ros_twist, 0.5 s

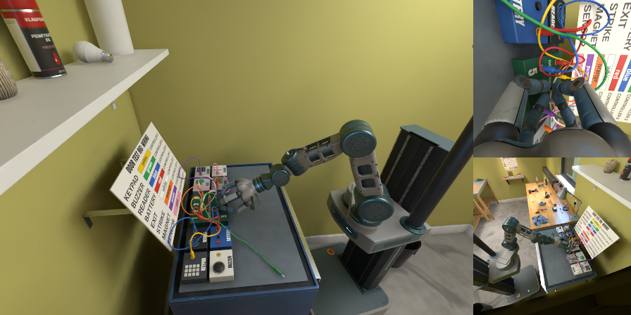R 693 -63 1037, 86 -14 -49, 24 -75 62, 11, tips 0 -17 156, 13 0 156, 0 12 157, -19 0 156. Base. Camera 771 561 1676, -19 -81 -55, -97 23 -1

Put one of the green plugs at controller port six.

twist: {linear: {x: -0.004, y: 0.001, z: 0.001}, angular: {x: 0.01, y: 0.03, z: 0.00}}
gripper: {position: 0.000}
thumb: {thumb_x: 0.000, thumb_y: 0.000, thumb_z: 0.000}
index: {index_x: 0.000, index_y: 0.000, index_z: 0.000}
middle: {middle_x: 0.000, middle_y: 0.000, middle_z: 0.000}
ring: {ring_x: 0.000, ring_y: 0.000, ring_z: 0.000}
cmd_vel: {linear: {x: 0.000, y: 0.000}, angular: {z: 0.000}}
